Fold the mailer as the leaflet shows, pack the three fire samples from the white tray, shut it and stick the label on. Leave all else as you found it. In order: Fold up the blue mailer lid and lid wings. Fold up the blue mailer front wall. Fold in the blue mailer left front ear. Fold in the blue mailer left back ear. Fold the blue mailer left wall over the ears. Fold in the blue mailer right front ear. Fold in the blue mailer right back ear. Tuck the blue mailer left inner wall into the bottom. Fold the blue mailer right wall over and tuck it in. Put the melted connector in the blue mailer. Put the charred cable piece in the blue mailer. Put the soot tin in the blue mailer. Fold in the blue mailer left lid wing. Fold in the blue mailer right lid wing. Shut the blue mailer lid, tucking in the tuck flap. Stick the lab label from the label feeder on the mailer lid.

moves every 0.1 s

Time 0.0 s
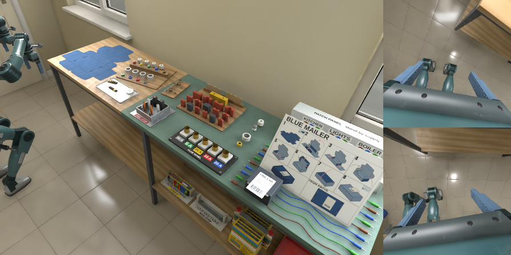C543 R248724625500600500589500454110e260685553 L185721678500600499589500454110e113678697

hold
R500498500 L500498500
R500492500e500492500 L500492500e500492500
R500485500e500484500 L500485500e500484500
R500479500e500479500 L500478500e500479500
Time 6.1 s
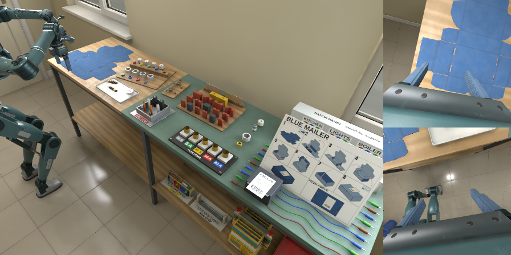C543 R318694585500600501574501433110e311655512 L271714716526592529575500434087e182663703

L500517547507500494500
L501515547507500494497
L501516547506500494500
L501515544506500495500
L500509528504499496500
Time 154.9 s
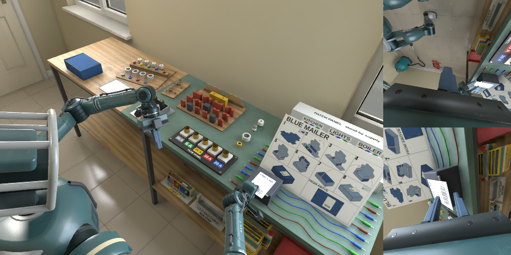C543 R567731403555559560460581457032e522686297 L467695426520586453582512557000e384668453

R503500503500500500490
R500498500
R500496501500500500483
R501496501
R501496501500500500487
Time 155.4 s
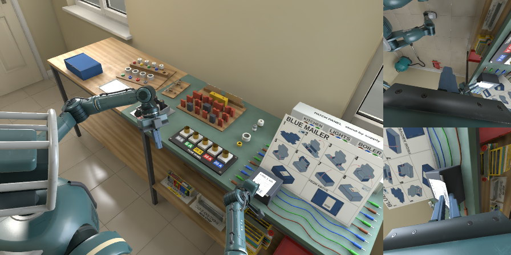C543 R567730403555559559460581457007e522686298 L467695426520586453582512557000e384668453

R501496501
R500496501
hold
hold
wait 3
R501492501e501493501
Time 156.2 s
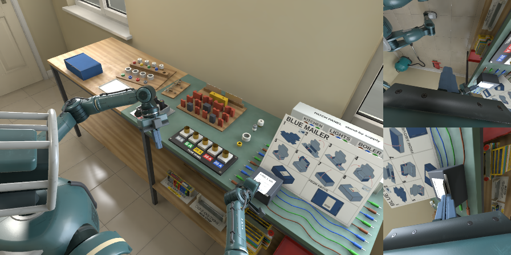C543 R568728404555558560461581457000e523685298 L467695426520586453582512557000e384668453

R504481504e502488504
R506470506501501499500e502487504
R505470506
R497465499501500499500
R487463491501500499500
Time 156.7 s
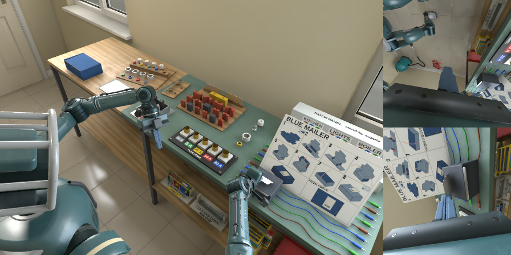C543 R568712405556557560461582458000e523679299 L467695426520586453582512557000e384668453

R472467486500500500500
R461474486498500502500
R455478487497501503500e500486490
R454479487496501503500
R454479486496501503500
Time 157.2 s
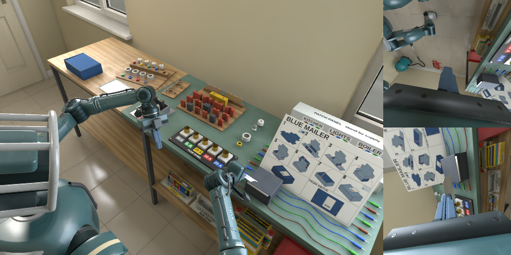C543 R547698398554561557458579455000e523673292 L467695426520586453582512557000e384669453

R454478487496501504500
R454479487496501504500
R457481488497500503500
R472489493498500502500
R490496498
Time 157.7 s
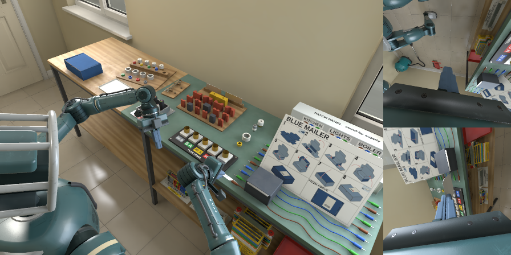C543 R527689392552566554454575452000e523668293 L467695426520586453582512557000e384669453

hold
hold
hold
hold
hold
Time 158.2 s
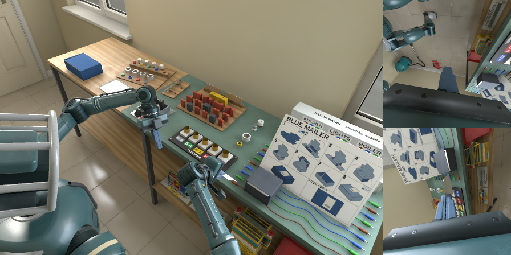C543 R527689392552567554454575452000e523668294 L467695426520586453582512557000e384669453

B500501500
B501502500
B501504500
B501505500
B501506500
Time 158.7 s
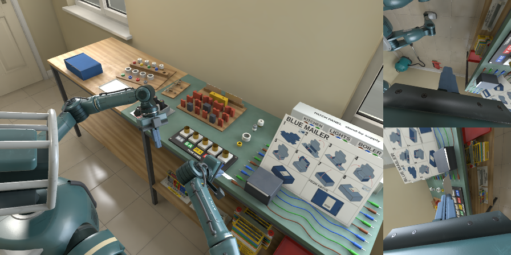C543 R526689394552567554454575452000e522668295 L466695428520586453582512557000e383669454

B501507500
R500500500 B502509500
B502510500
B502511500
B503512499
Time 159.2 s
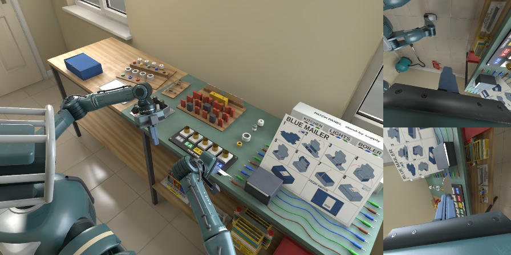C543 R523689398552567554454575452000e519668299 L463695432520586453582512557000e380669458

B503514499
B503515500
B503516500
B504517500
B504518500
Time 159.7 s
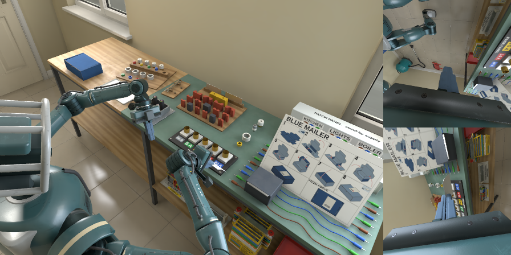C543 R518689405552567554453575452000e514668305 L458695439520586453582512557000e376669464

B504519500
B504520499
B504522499
B504523500
B505524500
